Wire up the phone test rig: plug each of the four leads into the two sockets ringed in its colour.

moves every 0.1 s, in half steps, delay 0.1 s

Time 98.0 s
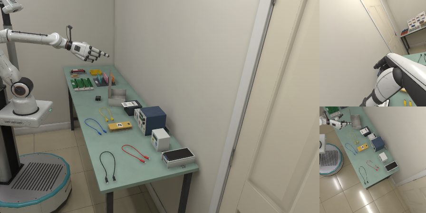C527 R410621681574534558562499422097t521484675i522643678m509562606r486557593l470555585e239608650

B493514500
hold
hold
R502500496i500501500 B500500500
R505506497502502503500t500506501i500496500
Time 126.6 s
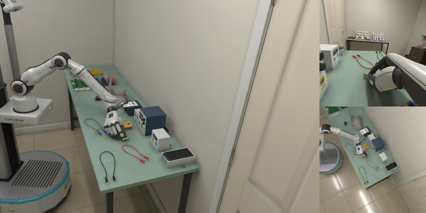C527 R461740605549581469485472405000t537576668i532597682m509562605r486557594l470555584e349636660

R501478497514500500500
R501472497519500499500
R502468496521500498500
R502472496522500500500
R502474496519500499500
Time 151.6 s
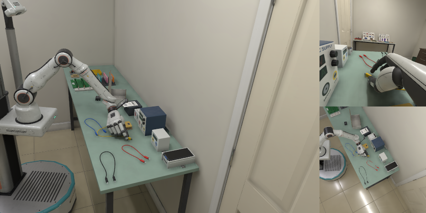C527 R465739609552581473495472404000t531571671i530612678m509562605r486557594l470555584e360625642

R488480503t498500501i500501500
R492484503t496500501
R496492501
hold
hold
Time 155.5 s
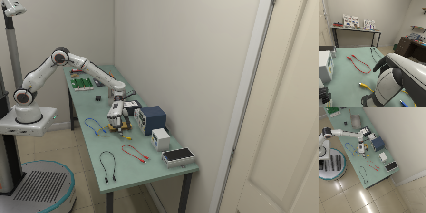C527 R463725605537590479468491406063t521508677i521622678m509562605r486557594l470555584e357621638

R499500498t500511500i500489500
Rt500510500i500488500
R499500498t500510500i500488500
R499500498t500509500i500488500
R499500498t500510500i500487500
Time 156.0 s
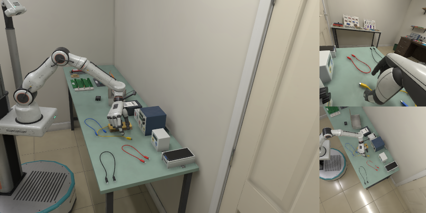C527 R463726605537590479468491406037t521524677i521604678m509562605r486557594l470555584e357622638

R500500500t500510500i500488500
R500502500t500510500i500494500
Rt500511500i500496500
Rt501507498i502489497m500500499r500501499l500501499
R499500498t500500499i500498500m499500500r500501500l500501500
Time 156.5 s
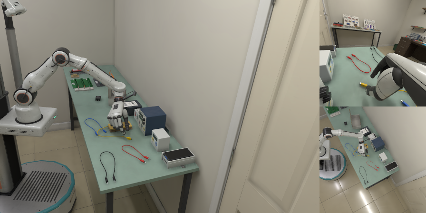C527 R463726605537590479468491406015t521540677i521591678m509562605r486557594l470555584e357622638

R499502498t500499500i499500500
Rt501513497i501491497m500500498r500500498l501500499
R499500498t500499501i500502500m500499500r500499500l501499500
R499500498t500499500i500502500
R499502498t499495502i498509502l500500501
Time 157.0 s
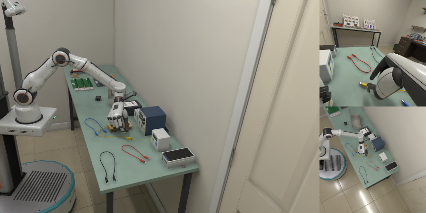C527 R464727605537590479468491406007t522545675i523584677m509562604r486557593l470555584e358622638

Ri499504501
R499500498
R499500498
Ri500501500
R499500498m499500500
hold
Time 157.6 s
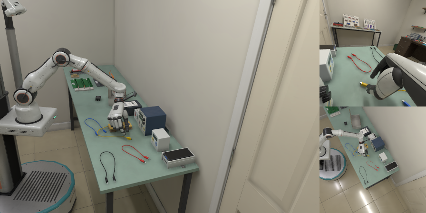C527 R464728605537590479468491406012t521542677i522589678m509562605r486557593l470556584e358623638

R497500499i500501500
hold
Ri501501500
Rm499500500
R501500497500502500500
R507510496500504500500
R512522492502506499500m499500500
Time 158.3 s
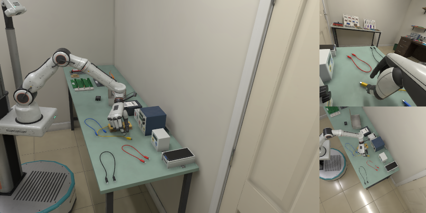C527 R464728605537590478467491406012t521542677i524589678m507562606r486557593l470556584e358623638

R512532492502506499500i500501500
R510536493500506500500
R507530496i501501500
R502520496
R499508498i501501500m499500500
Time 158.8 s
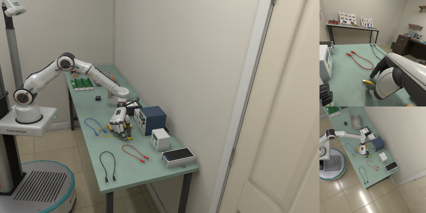C527 R467736603536590477462491408012t522543676i524589678m507562606r486557593l470556584e365630638

Ri501501501
hold
hold
R499504498504502499500t499501501i499499500
R499502498508506497500t499503501i500495500
Rt499503501m499500500
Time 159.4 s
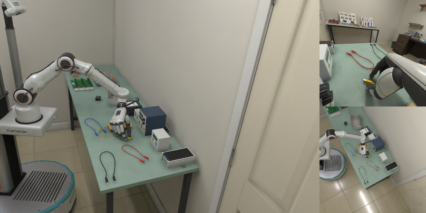C527 R467737603537590479462494408010t522545676i526590679m506562606r486557593l470556584e365630638

R499502498502502499500t500504500i501494500
Rt500505500i501494500
Rt500505500i501495500
Rt499505500i500494500
Rt499506500i500494500
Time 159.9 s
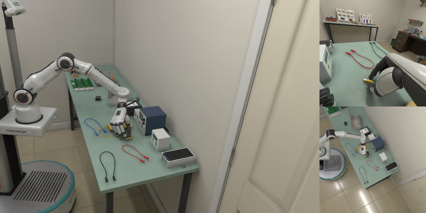C527 R468737603538590480460497408000t522550677i527582679m505562606r486557593l470556584e365630637

Rt499506499i500494499
Rt500508497i500492497m501500499r500501500
R496502498t501523491i502478490m502500496r500501497l500500497
Rt503537483i504465482m502499495r500500496l501500496
Rt504540482i503462480m501500495r500500496l501501496
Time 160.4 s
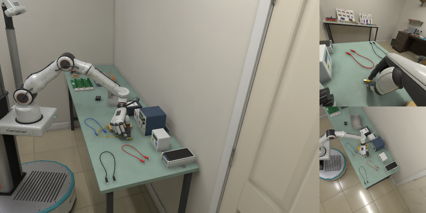C527 R468737603538590480460497408000t522554677i529577679m506562605r486557593l470556584e365630637

Rt506538482m501500495r500500496l501501496
Rt510538482m501500496r500500496l501501496
Rm501500496r499501496
Rm501500496r499501496l500501497
hold
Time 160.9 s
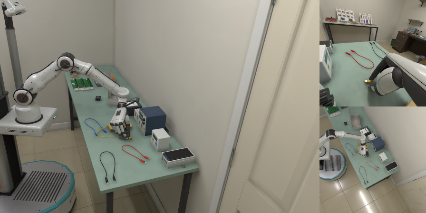C527 R468737603538590480460496408000t518555676i523577678m508562597r486557586l470557577e365629637

Ri508462481m501500496r500501496l500501497
hold
Rm500500496r500501497l500501497
Rr500501498l502497502
hold
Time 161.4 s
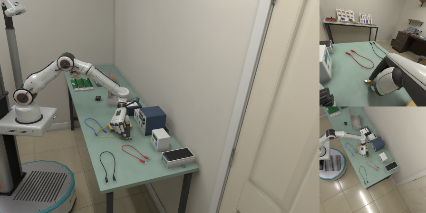C527 R468737603538590480460496408000t518555676i523577678m509563592r486558581l469558573e365630637

Rm500500499
Rl502498502
hold
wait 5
R496496498503498501500
R497492495507496500500
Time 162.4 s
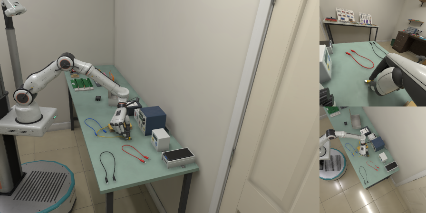C527 R468737603538590480460497408000t518555676i523577678m509563590r486559581l471554576e365630637

R497482492516494499500
R498474489523492499500
R499470488523492499500
R499472488523492499500
R499478491519492499500
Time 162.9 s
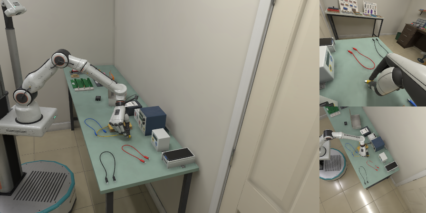C527 R468732602539592498466512407000t518555676i523577678m509563590r486559581l471554576e359623633

R500482493514494500500
R499488496509496499500
R499490496506498498500
hold
hold
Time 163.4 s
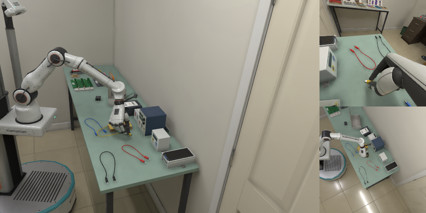C527 R468728601540591509470522407000t518555676i523577678m509563590r486559581l471554576e355620629

hold
R498498501
B500499500
R497498502 B501498500
R495498503
R496498505 B501497500
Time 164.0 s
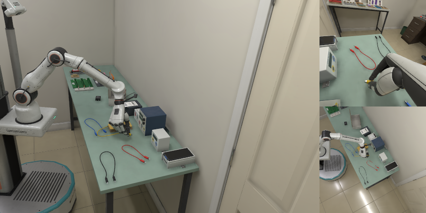C527 R468728601540591509470522407000t518555676i523577678m509563590r486559581l471554576e355619628

R496498508 B501496500
R494500509 B502495500
R492500510 B503495500
R493498512 B503495500
R493498512 B502494500
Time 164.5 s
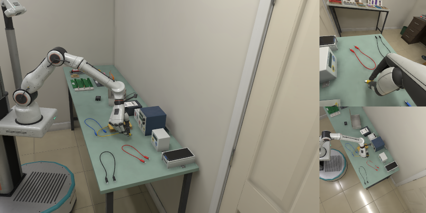C527 R468728601540591509470522407000t518555676i523577678m509563590r486559581l471554576e355619627

R492498513 B503493500
R490498514 B503492500
R492498517 B504491500
R491498518 B504491500
R491498518 B504491500
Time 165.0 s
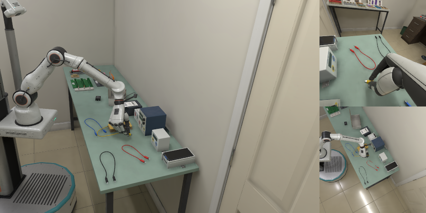C527 R468728601540591509470522407000t518555676i523577678m509563590r486559581l471554576e356618625

R490500521 B504490500
R490498521 B504489500
R490498521 B505488500
R488498522 B505488500
R487498523501500502500 B505488500
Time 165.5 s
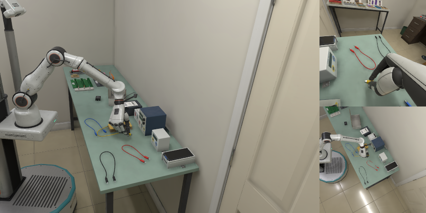C527 R468728601540591509470522407000t518555676i523577678m509563590r486559581l471554576e357617621

R486498526 B505487499
R486498526 B506487499
R488498525 B506487500
R487498528 B506486500
R486498529 B506485500
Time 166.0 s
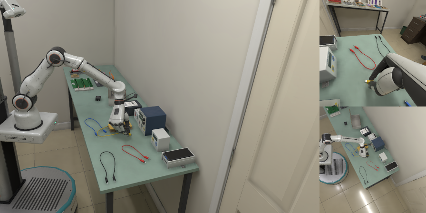C527 R468728601540591509469522407000t518555676i523577678m509563590r486559581l471554576e358616617

R486498526 B506485500
R486498529 B507485500
R486500529 B507485500
R487498531 B506485500
R486498529 B506485500
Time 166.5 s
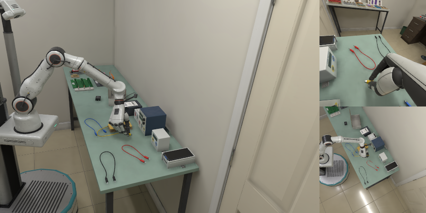C527 R468729601540591509469522407000t518555676i523577678m509563590r486559581l471554576e359615611

R485498532 B507484500
R485498532 B507484500
R484498530 B507484500
R484498530 B507484500
R487498531 B507484500
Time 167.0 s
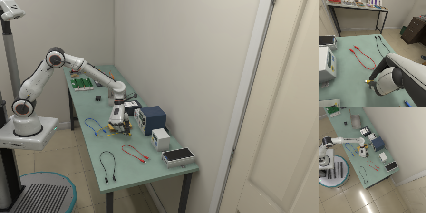C527 R468728601540591509469522408000t518555676i523577678m509563590r486559581l471554576e361614606

R487498531 B506484500
R485498532 B506484500
R484498530 B507484500
R486500529 B507484499
R485500532 B507484499
